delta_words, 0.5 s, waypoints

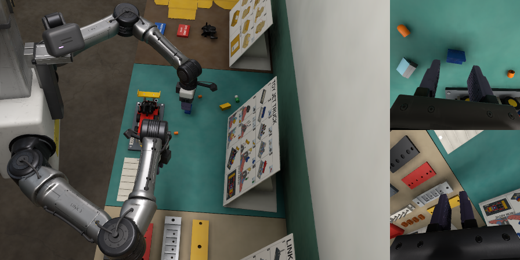R -66 1166 795, 0 100 0, 39 0 92, 18. L 38 1340 1236, 0 100 0, -20 0 -98, 48. Base. Camera 2194, 4 78 63, 100 -5 0

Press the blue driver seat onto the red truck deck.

R right 0 L right 1 down 40 away 1 ccw 1 B500500500
